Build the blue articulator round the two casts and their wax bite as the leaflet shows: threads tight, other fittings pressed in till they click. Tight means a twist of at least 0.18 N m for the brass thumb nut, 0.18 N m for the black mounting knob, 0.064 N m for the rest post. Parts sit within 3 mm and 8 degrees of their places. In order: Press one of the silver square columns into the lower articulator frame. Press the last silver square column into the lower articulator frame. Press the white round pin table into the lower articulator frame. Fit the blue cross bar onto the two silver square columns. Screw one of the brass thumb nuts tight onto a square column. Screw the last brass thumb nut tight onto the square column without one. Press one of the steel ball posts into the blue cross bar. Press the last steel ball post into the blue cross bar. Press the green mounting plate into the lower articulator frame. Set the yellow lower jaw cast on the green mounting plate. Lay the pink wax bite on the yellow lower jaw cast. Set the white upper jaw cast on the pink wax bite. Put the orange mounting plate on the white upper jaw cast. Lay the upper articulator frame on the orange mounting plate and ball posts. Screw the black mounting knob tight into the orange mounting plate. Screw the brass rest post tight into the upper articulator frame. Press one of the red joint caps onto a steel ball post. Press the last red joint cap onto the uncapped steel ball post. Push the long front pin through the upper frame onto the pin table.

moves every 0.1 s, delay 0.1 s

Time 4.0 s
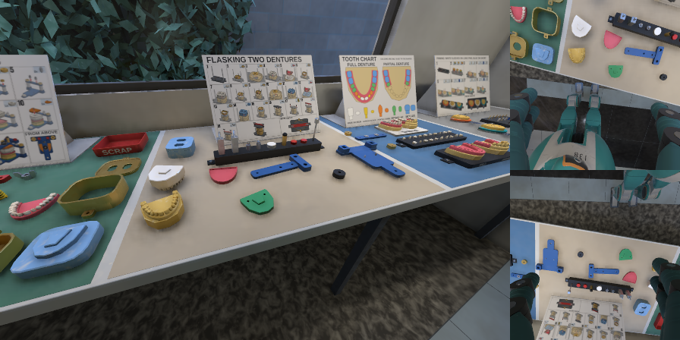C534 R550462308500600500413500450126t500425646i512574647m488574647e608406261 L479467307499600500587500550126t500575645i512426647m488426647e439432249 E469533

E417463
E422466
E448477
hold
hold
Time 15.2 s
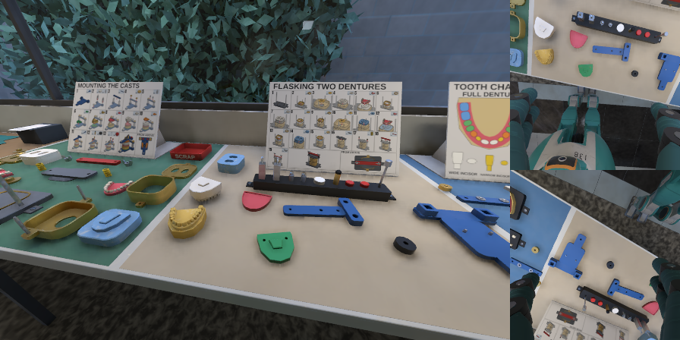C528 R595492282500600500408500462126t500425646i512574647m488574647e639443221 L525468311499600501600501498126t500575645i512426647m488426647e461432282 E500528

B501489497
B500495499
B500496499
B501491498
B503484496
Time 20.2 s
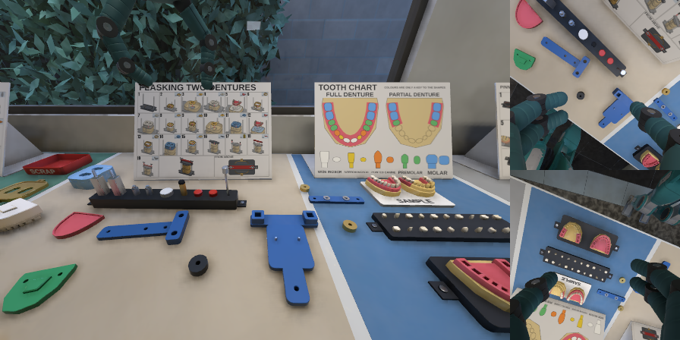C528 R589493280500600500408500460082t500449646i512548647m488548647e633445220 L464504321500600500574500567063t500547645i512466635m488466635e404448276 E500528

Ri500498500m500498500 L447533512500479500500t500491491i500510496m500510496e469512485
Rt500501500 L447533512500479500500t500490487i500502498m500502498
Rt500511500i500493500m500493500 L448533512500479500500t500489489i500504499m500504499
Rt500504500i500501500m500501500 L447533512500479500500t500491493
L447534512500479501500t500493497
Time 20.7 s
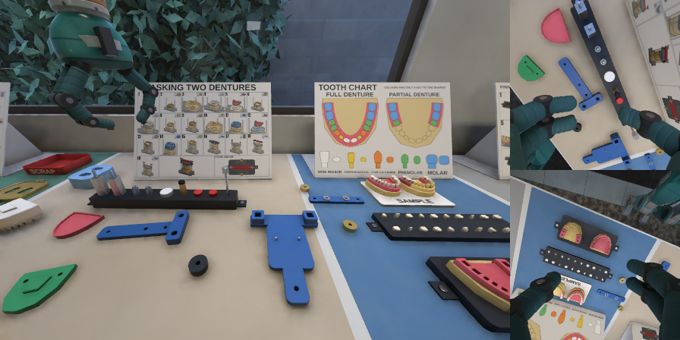C528 R589493280500600500408500460070t500455646i512543647m488543647e633445220 L435522328501600500542500591038t500530630i512475630m488475630e389456269 E500528

L448533512500480501500t500498501i500500501m500500501
L451533511500480500500t500503503i500503499m500503499
L457532510501482500500t500498500i500501500m500501500
L468531507501485500500
L479527505500488501500i500499500m500499500
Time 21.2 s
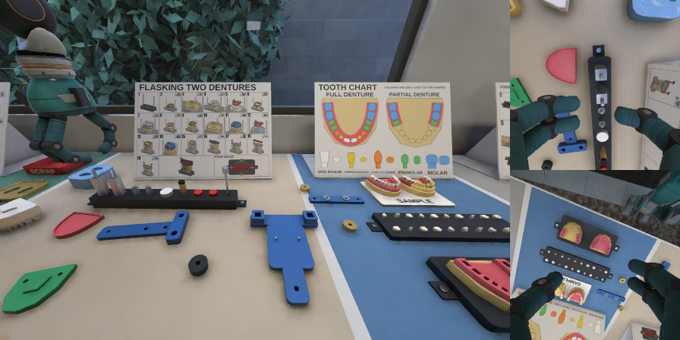C528 R589493280500600500408500460076t500453646i512546647m488546647e633445220 L410540333500600500508500600033t500527630i512477630m488477630e384465265 E500528

L490517502500493501500
L498505501t500499500i500499500m500499500
hold
hold
L498512504500501500500
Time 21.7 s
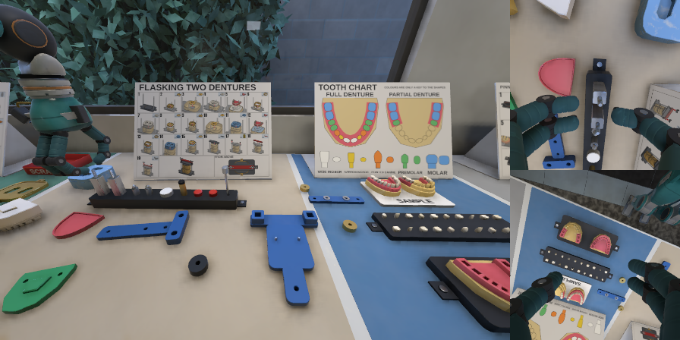C528 R589493280500600500408500460076t500453646i512546647m488546647e633445220 L408544334500600500502500600032t500525630i512476630m488476630e384467266 E500528

L496524507500502499500
L497526505
L500519502
L501511500
hold
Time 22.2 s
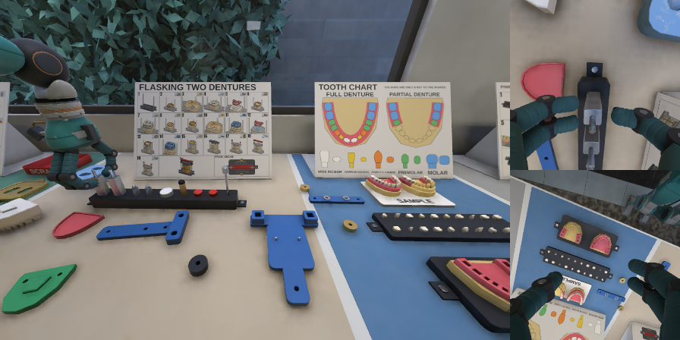C528 R589493280500600500408500460076t500453646i512546647m488546647e633445220 L407555335501600500504500600032t500525630i512476630m488476630e387473268 E500528

hold
Lt500496499i500504500m500504500
Lt500495499i500505500m500505500
Lt500495500
Li500505500m500505500
Lt500498500i500505500m500505500
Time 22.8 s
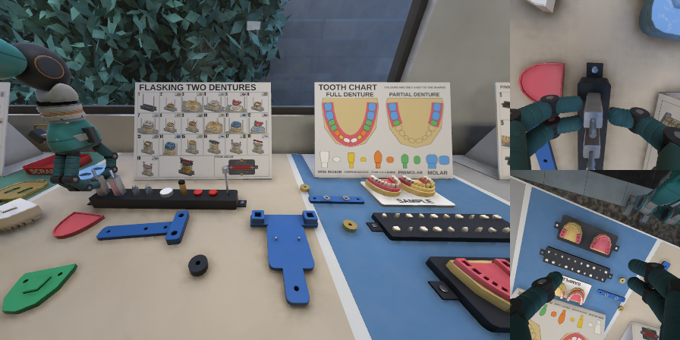C528 R589493280500600500408500461076t500453646i512546647m488546647e633445220 L407555336501600500504500600023t500520629i512480630m488480630e386473268 E500528

Lt500498500i500505500m500505500
Lt500497500i500505500m500505500
Lt500496500i500505500m500505500
Lt500499500i500505500m500505500
Lt500498498i500502499m500501499
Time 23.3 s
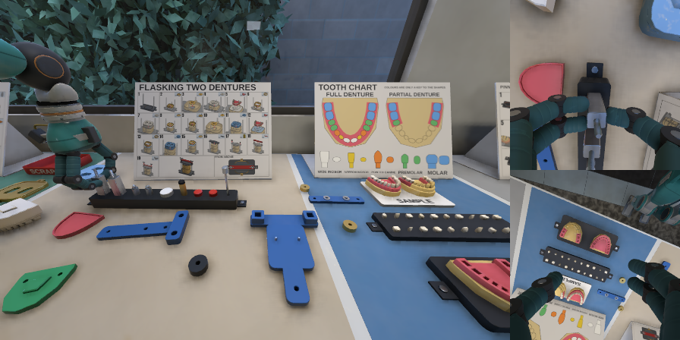C528 R589493280500600500408500460076t500453646i512546647m488546647e633445220 L407555336501600500504500600014t500518630i512486631m488487631e386473268 E500528

Lt500493495i500505496m500505496
Lt500488492i500508494m500508494
Lt500488493i500510495m500510495
Lt500488494i500511495m500511495
Li500512494
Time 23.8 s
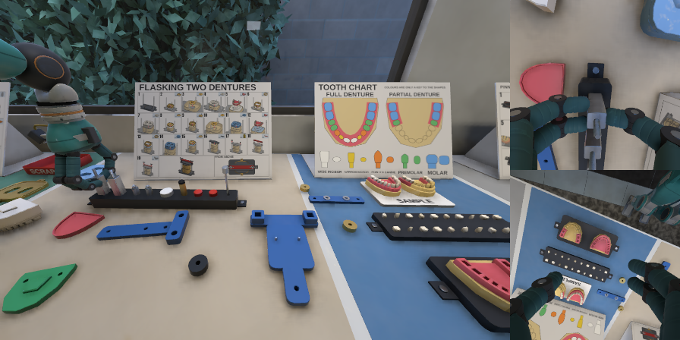C528 R589493280500600500408500460076t500453646i512546647m488546647e633445220 L407555335500600500504500600013t500516628i512486630m488486630e386473268 E500528

Lm500512494
hold
hold
L500489501e499490500
Rt500502499i500496498m500496498 L502477501
Rt500508492i500488487m500488487 L513468499
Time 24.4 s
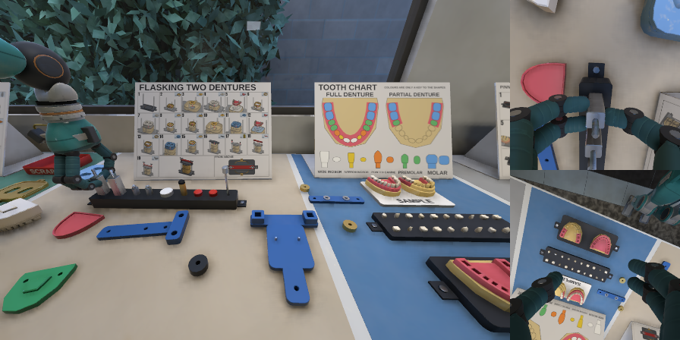C528 R589493280500600500408500460074t500454646i512545646m488545646e633445220 L407550336500600500504500600012t500516628i512487631m488487631e386470268 E500528

Rt500510488i500488486m500488486 L526467494
Rt500511486i500489488m500489488 L542475491
Rt500510490i500491494m500491494 L554486488
Ri500497497m500497497 L561495487499500500500
Rt500504498i500497499m500497499 L562499487
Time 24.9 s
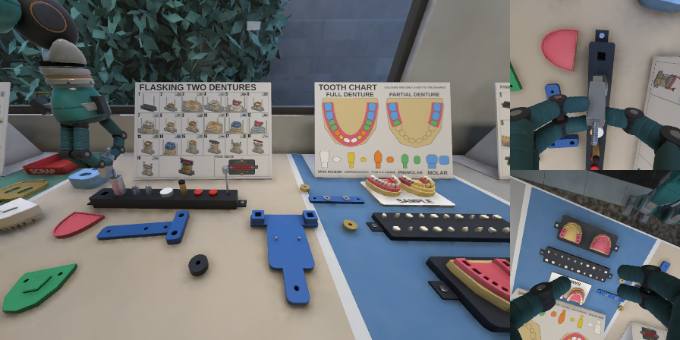C528 R589493280500600500408500460042t500469630i512528631m488528631e633445220 L427539331500600501504499600010t500516629i512487631m488490630e390464270 E500528

Rt500502502 L561500487t500491495i500512493m500502499
Rt500496506i500495499m500495499 L560500487t500493497i500511494m500497502
Rt500498502i500498500m500498500 L559500487m500496502
Rt500503498 L560500487499499500500i500511493e535498518
L560500487m500499500
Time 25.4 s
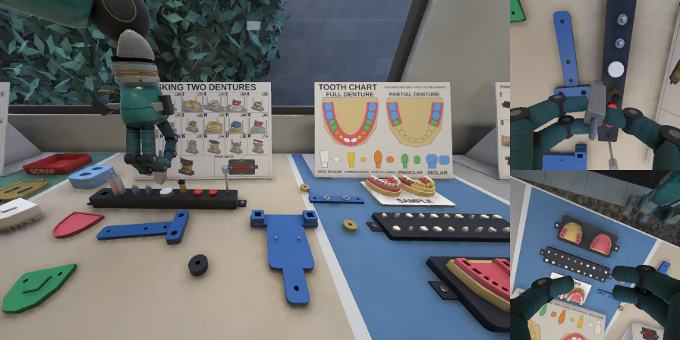C528 R589493280500600500408500460039t500469632i512525630m488525630e633445220 L460539324500600500504500600009t500515629i512486631m488493628e405464280 E500528

L560500487
L559501487t500491496i500514492m500503500
L558502488
L551507489
L540513491
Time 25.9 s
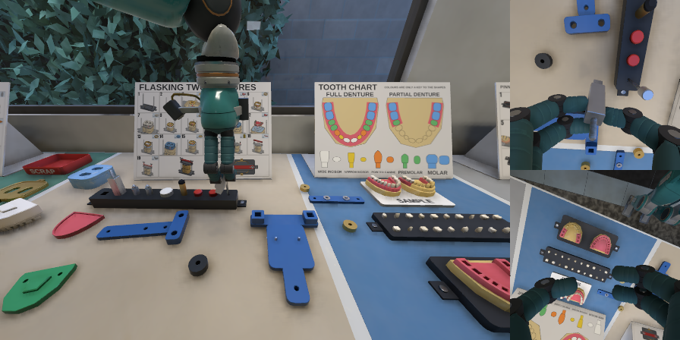C528 R589493280500600500408500461035t500473630i512525630m488525630e633445220 L492540317500600500503500600008t500515629i512486631m488493629e428466287 E500528

L524518495
L510519498
L502513500t500491495i500515491m500501500
hold
hold
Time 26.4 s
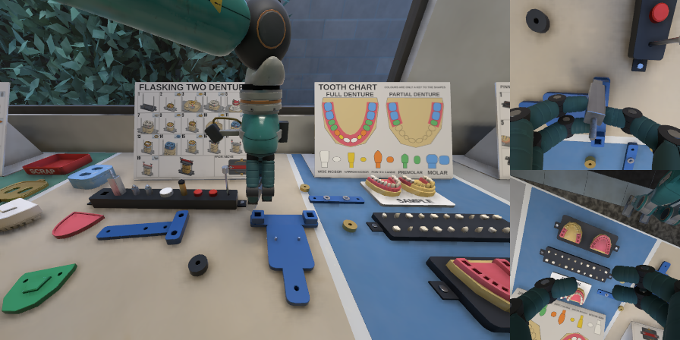C528 R589493280500600500408500460035t500473630i512525630m488525630e633445220 L501548315500600500503500600008t500514629i512486631m488494629e435470287 E500528

hold
L499501502500496494500
L499502504500493488500
L499502504499492485500t500490495i500516490
L500502504499492485500
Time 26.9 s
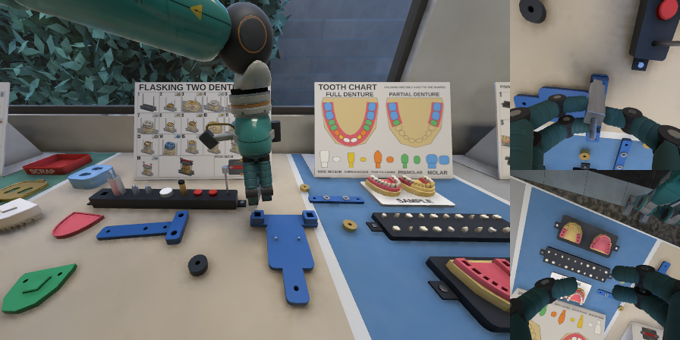C528 R589493280500600500408500460035t500473630i512525631m488525631e633445220 L501549316514599500495501600008t500514629i512486631m488494629e427473286 E500528

L500502504499492485500
L500502504498493486500
L500501502499495491500
Lt500490494i500517489
L501500501500500499500t500489494
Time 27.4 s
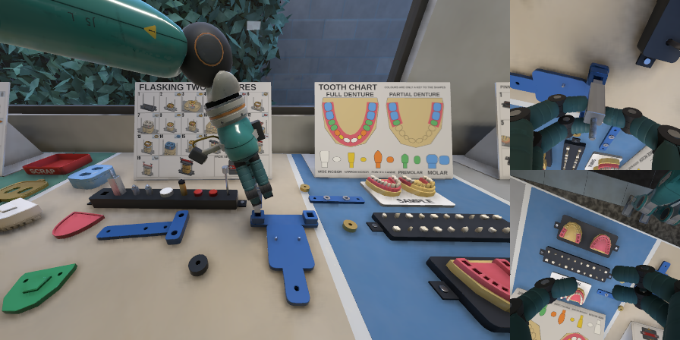C528 R589493280500600500408500460035t500473630i512525631m488525631e633445220 L501549318533594501485505599008t500514629i512486631m488494629e418478284 E500528

L500500500
Li500518488
L500500500t500488493m500502499
L500502500500499500500
L500503500499498500500
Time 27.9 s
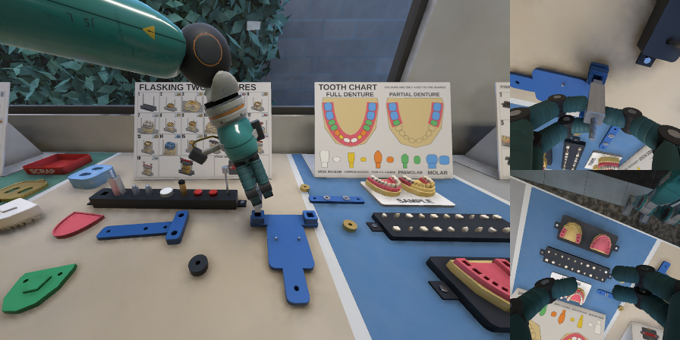C528 R589493280500600500408500461035t500473630i512525631m488525631e633445220 L501550318533594500485505599008t500514629i512486631m488494629e418478284 E500528

L499503500499497500500
L500503500i500519487m500501500
L500504500500499500500
L500505500
L500505500
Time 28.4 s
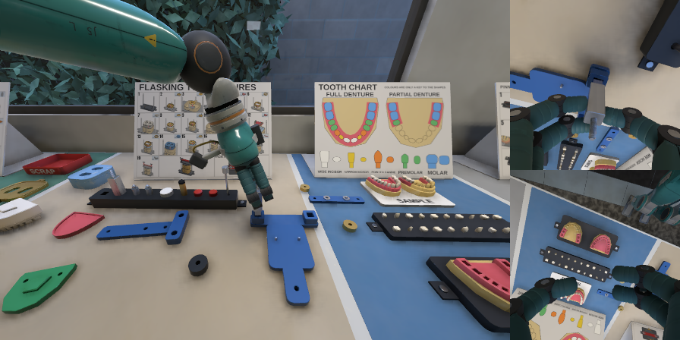C528 R589493280500600500408500460035t500473630i512525631m488525630e633445220 L501552318533594500482506598008t500514629i512486631m488494630e418480284 E500528

L500505500
L500506500
L500506500
L500506500
L499506500
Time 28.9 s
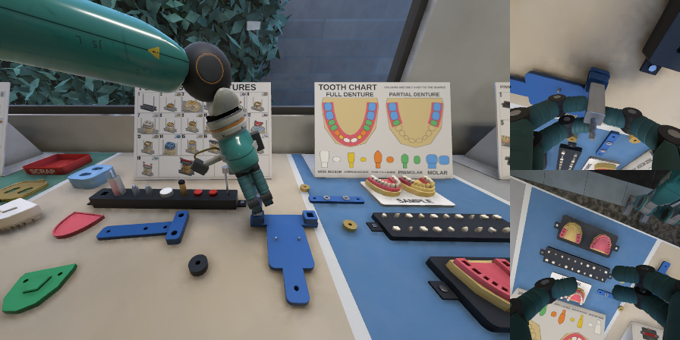C528 R589493280500600500408500461035t500473630i512525631m488525631e633445220 L501555318533594500482506598008t500514629i512486631m488494630e418481284 E500528

hold
hold
R500499500 L500500500
hold
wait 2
Lt500490494i500515491
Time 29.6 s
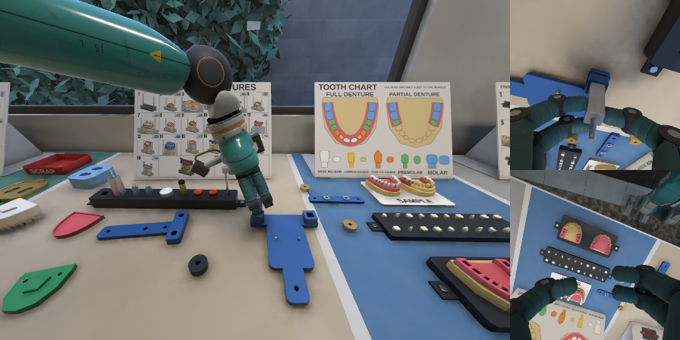C528 R589493280500600500408500460035t500473630i512525631m488525631e633445220 L501555318533594500482506598008t500514629i512486631m488494630e419481284 E500528

Lt500496498i500508496m500501500
Lt500501500i500499500m500499500
Lt500502500i500498500m500498500
Lt500503500i500497500m500496500
Lt500504500i500496500m500495500
Lt500509500i500491499m500485500
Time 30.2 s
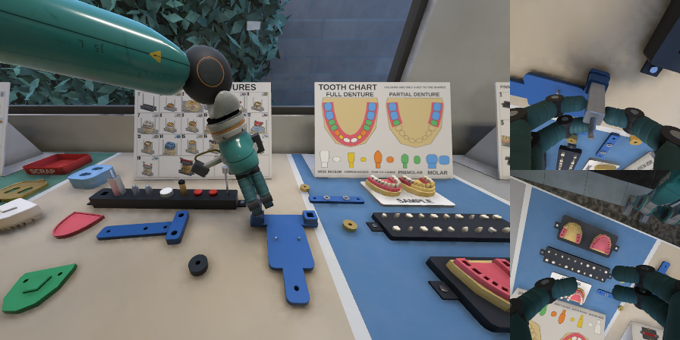C528 R589493280500600500408500460035t500473630i512525631m488525630e633445220 L501555318533594500482506598014t500518629i512482631m488491630e418481284 E500528

Lt500507500i500494499
hold
Lt500501500m500496501
hold
hold
L500499500
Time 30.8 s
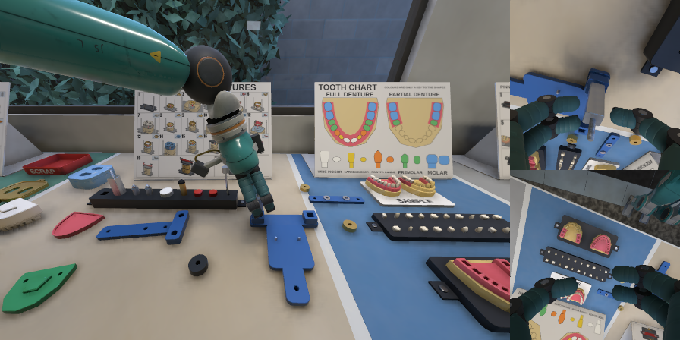C528 R589493280500600500408500461035t500473630i512525631m488525630e633445220 L501555318533594500482506598030t500524629i512477631m488477631e418481284 E500528

L500489500
L499477500t500501500m500499500
L491466502500501502500
L482460504500502503500
L466468507501503504500
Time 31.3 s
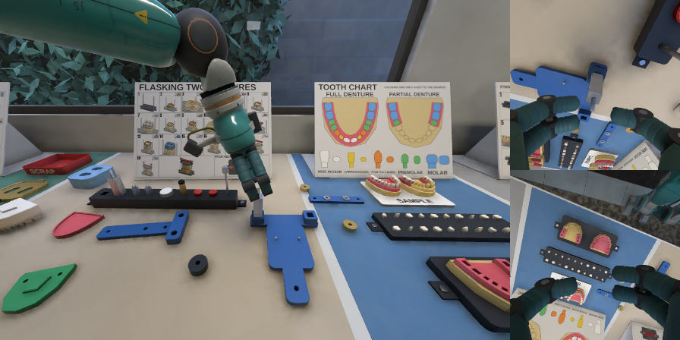C528 R589493280500600500408500460035t500473630i512525631m488525631e633445220 L497542319531595501483505598031t500525629i512477631m488477631e415473283 E500528

L451483510501503506500
L443493511500504507500
L441497512500505507500
L440500512501504506500
L441500512501504506500
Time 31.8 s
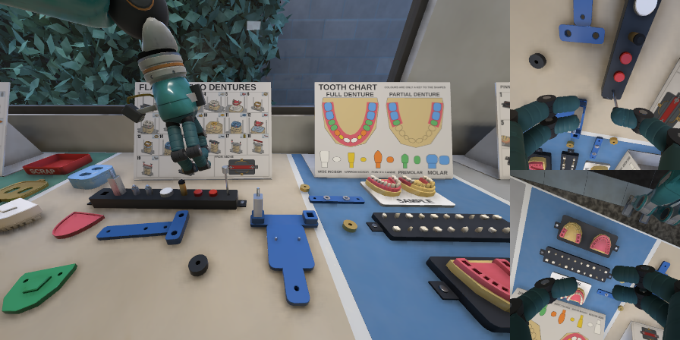C528 R589493280500600500408500461035t500473630i512525631m488525630e633445220 L468537325520598500490502599031t500525629i512477631m488476631e400468277 E500528

L441500512500504507500
L441500512500504507500
L441500512501505507500
L441501512501505507500e486493489
L444504511500504507500
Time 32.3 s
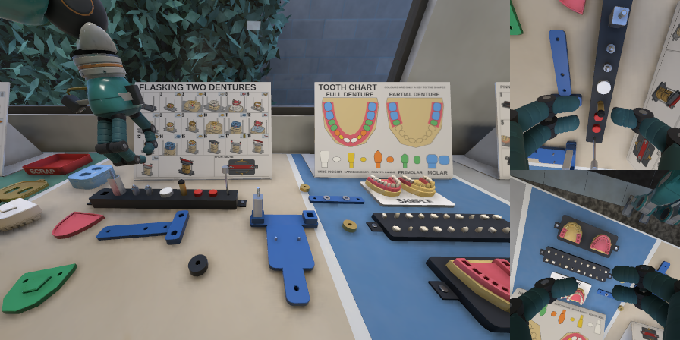C528 R589493280500600500408500460035t500473630i512525631m488525630e633445220 L435537331508600500498500600031t500525629i512477631m488476631e390466270 E500528

L450508510500503506500
L461515508500503505500
L474521505500503505500
L488516502
L497506501
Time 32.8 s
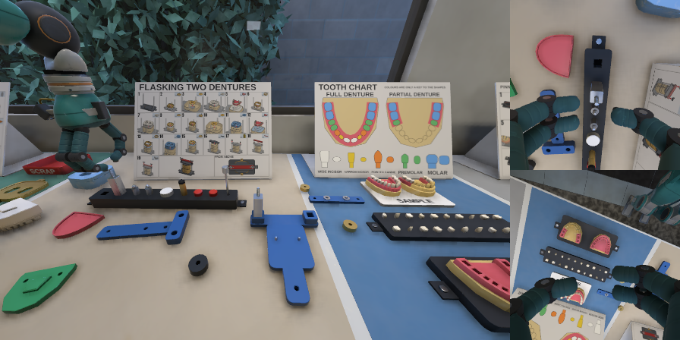C528 R589493280500600500408500460035t500473630i512525631m488525631e633445220 L417544335500600499503501600031t500525629i512477631m488476631e388468269 E500528

hold
hold
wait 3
L500501500
hold
L500501500
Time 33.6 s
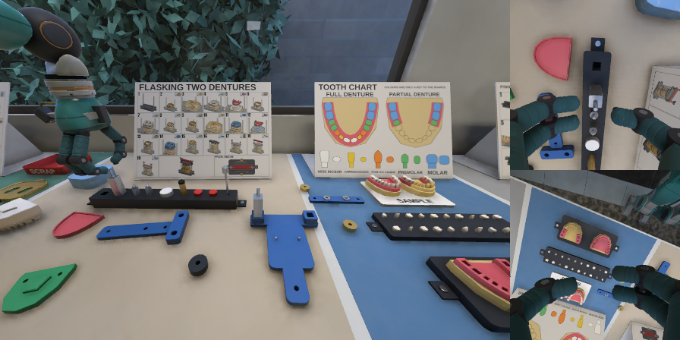C528 R589493280500600500408500461035t500473630i512525630m488525631e633445220 L416545335500600499503501600031t500525629i512477631m488476631e388469269 E500528

hold
hold
L500512501501500500500
L500523501501501499500
L500524501
L500517501
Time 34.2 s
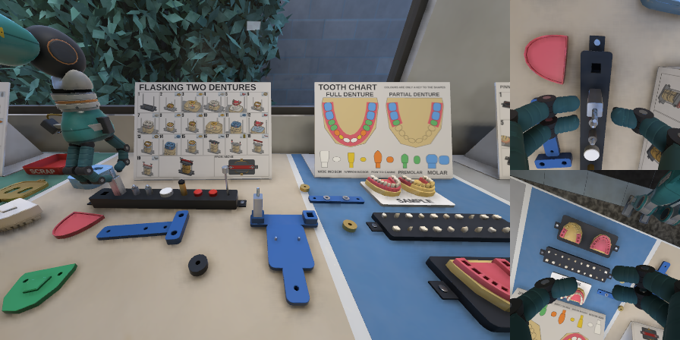C528 R589493280500600500408500460035t500473630i512525630m488525630e633445220 L416553335500600500504500600031t500525629i512477631m488476631e388473270 E500528

L501509500
hold
L500501500
Lt500495500i500504500m500505500
Li500505500
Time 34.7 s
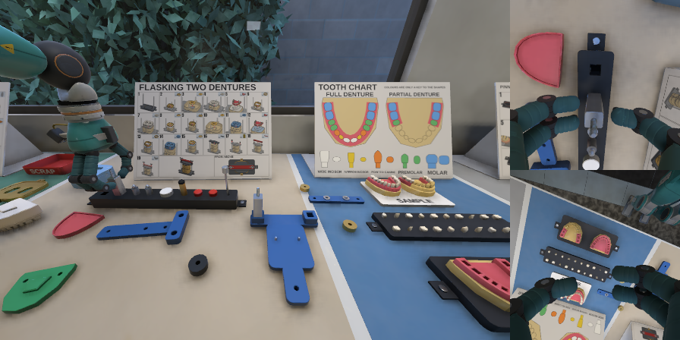C528 R589493280500600500408500460035t500473630i512525630m488525630e633445220 L416554335500600500504500600030t500524629i512477631m488477631e389474270 E500528

Lt500495500i500505500m500505500
Lt500497500i500505500m500505500
Lt500498500i500505500m500505500
Lt500498500i500505500m500505500
Lt500497500i500505500m500505500
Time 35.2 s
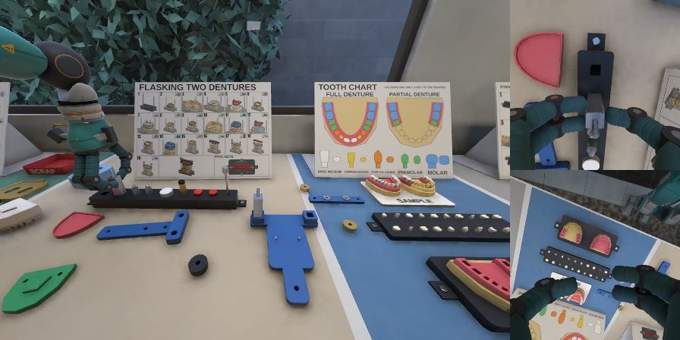C528 R589493280500600500408500461035t500473630i512525631m488525630e633445220 L417554335500600500504500600017t500519630i512485631m488485631e389474270 E500528

Lt500496500i500505500m500505500
Lt500501500i500505500m500500499
L500500500t500496497i500504498m500504497
Lt500491494i500507495m500508495
Lt500489494i500507495
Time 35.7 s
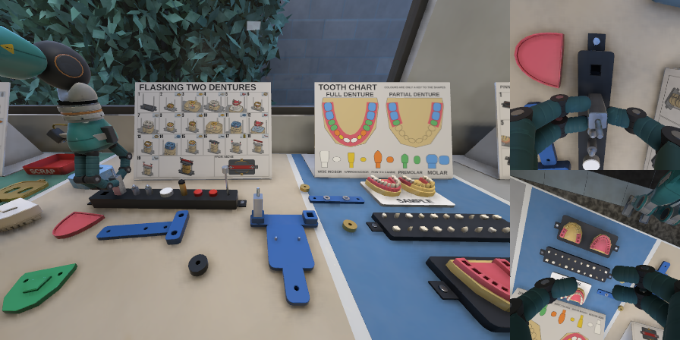C528 R589493280500600500408500460035t500473630i512525631m488525631e633445220 L417554335500600500504500600013t500518629i512488631m488487630e389474270 E500528

Lt500491495m500507497
Lt500490495i500509495m500510496
Lt500489494i500511494m500511495
L500498501t500488493m500512494
L500489501m500513493
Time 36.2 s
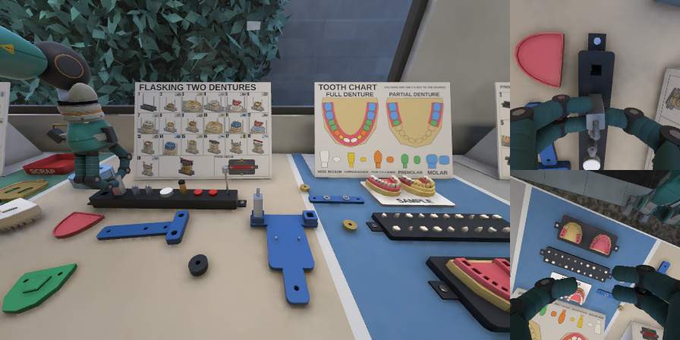C528 R589493280500600500408500460035t500473630i512525631m488525631e633445220 L417554335500600500504500600010t500516629i512490630m488486631e389474270 E500528

L501477501t500487493m500514493
L507465499i500508496
L517460497t500489494i500503499
L533466494t500492495i500499501m500513493
L548476492
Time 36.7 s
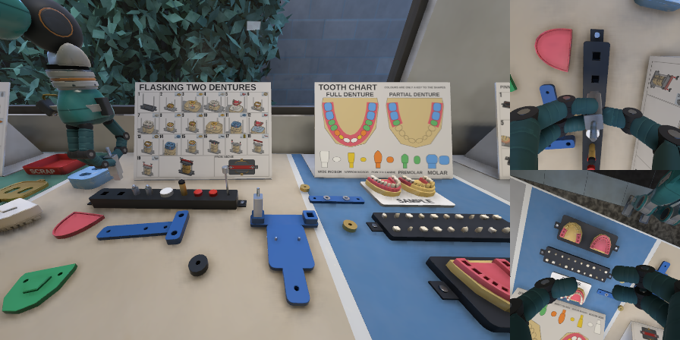C528 R589493280500600500408500460035t500473630i512525631m488525631e633445220 L424538334500600501504499600007t500515629i512495628m488486632e389466270 E500528

L556488491i500499501
L559495491
L560499490e528497518
L560499490500500500500
L560500490
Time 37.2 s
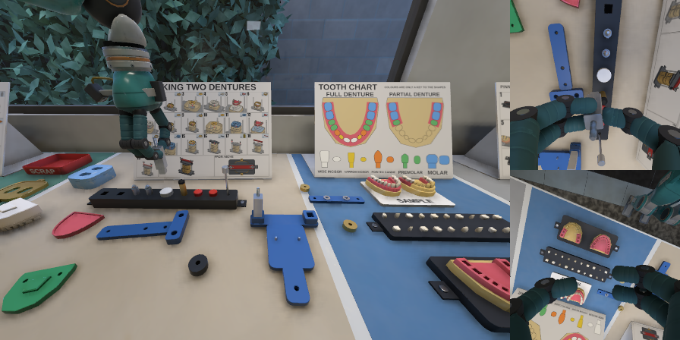C528 R589493280500600500408500460035t500473630i512525630m488525630e633445220 L459534328500600501504499600008t500514629i512494628m488486632e402463278 E500528

L560501490500501500500
L560500491
L559500491i500499501m500514492
L559500490
L559500490
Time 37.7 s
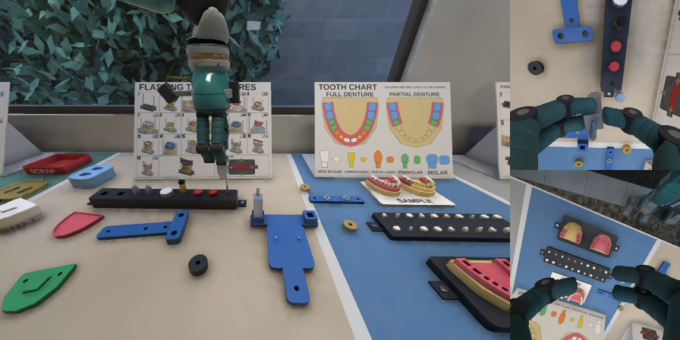C528 R589493280500600500408500460035t500473630i512525630m488525630e633444220 L488534323500600501505499600008t500514629i512494628m488486632e425465286 E500528

L559500491501500500500
L559502491
L557507491
L554513491t500491495i500499502m500515491
L541522494t500490494i500500501m500516490
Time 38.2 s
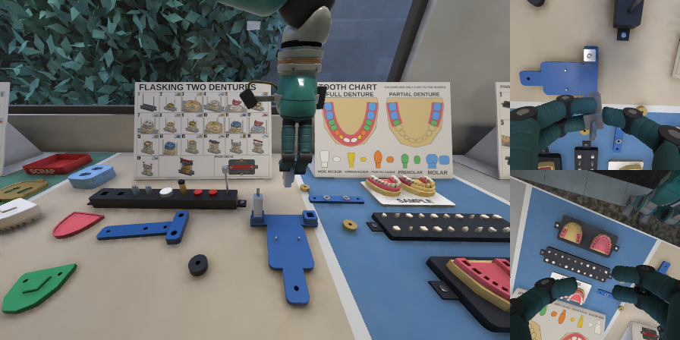C528 R589493280500600500408500461035t500473630i512525631m488525631e633445220 L522539318500600501505499600008t500514629i512494629m488486632e453469286 E500528

L526529496t500489493i500501500m500517489
L512530498t500488492i500502500
L504523500t500487492i500503500m500519488
L500513500t500488493i500501501m500518489
Lt500490495i500499502m500516491
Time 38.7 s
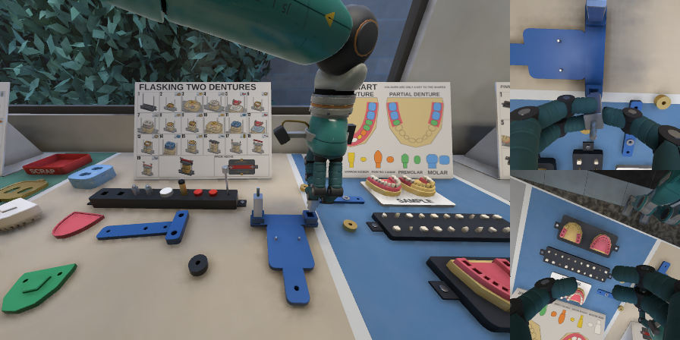C528 R589493280500600500408500460035t500473630i512525631m488525631e633444220 L527550317500600501505499600007t500514629i512494629m488486632e462476284 E500528

L500500500
Lm500516490
L500500500500501500500
L500500500500503500500
L500501500499504500500
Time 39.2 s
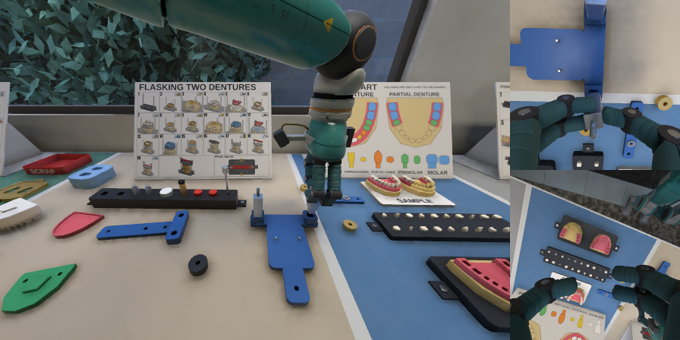C528 R589493280500600500408500460035t500473630i512525631m488525631e633444220 L527550317500600502507498600008t500514630i512494630m488486632e462476284 E500528

L500502501498505500500
L500502501498505500500
L500501500499505500500
L500501500499505500500
L500503500
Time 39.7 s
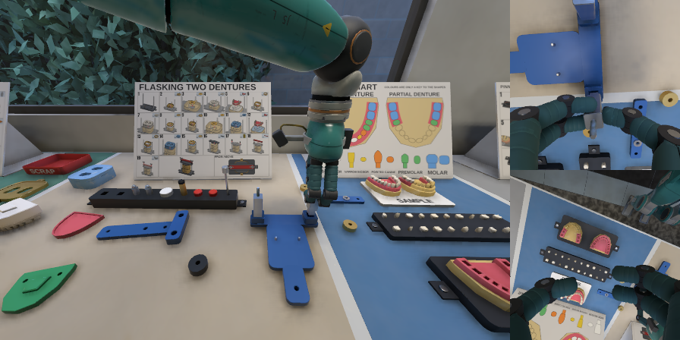C528 R589493280500600500408500460035t500473630i512525631m488525631e633444220 L527551318500600499516501599008t500514630i512494630m488486632e463478283 E500528

L500505500500501500500
L500505500
L500505501
L500506501
L500507501t500490494m500517489
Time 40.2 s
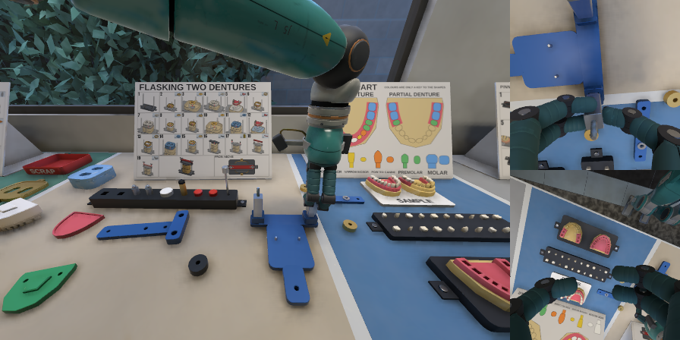C528 R589493280500600500408500460035t500473630i512525630m488525630e633444220 L527554318500600498517502599008t500514630i512494630m488486632e464479283 E500528

L500507501t500489493i500501500m500518488
L500506500t500487492m500519488
L500505500i500502500m500520487
hold
Lm500519488
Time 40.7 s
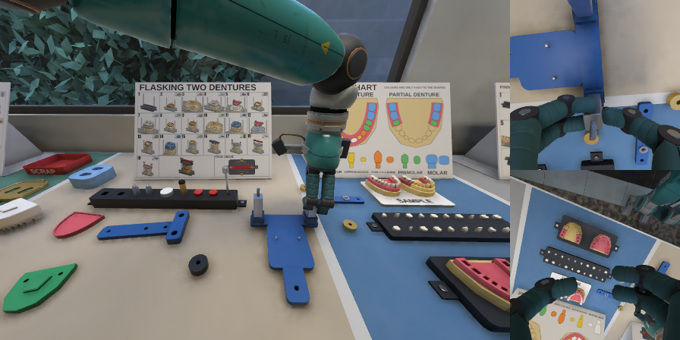C528 R589493280500600500408500461035t500473630i512525630m488525631e633445220 L527555318500600499517501599007t500514629i512494630m488485631e464480283 E500528

hold
L500500501
hold
Lm500520487
R500499500
L500500500
